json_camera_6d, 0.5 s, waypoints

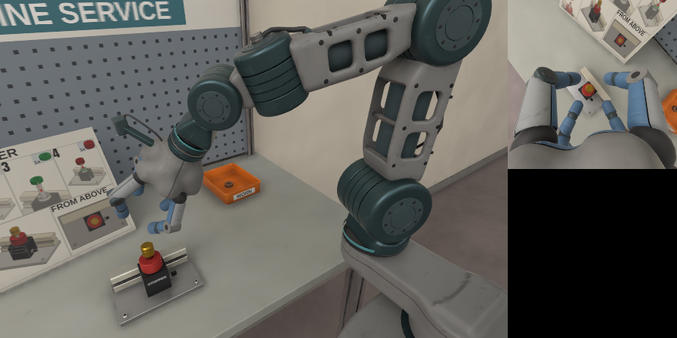R -192 68 525, -56 63 54, 66 -6 75, 60, tips 0 -40 157, 40 0 157, 0 39 157, -39 0 157. Base. Camera 515, -4 -88 -47
{"arm": {"position": [-0.192, 0.068, 0.525], "rotation": [-0.501, -0.778, 0.380, 0.656, -0.055, 0.753], "gripper": 0.060, "thumb": [0.000, -0.040, 0.157], "index": [0.040, 0.000, 0.157], "middle": [0.000, 0.039, 0.157], "ring": [-0.039, 0.000, 0.157]}, "base": [0.000, 0.000, 0.000]}

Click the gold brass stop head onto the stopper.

{"done": true}
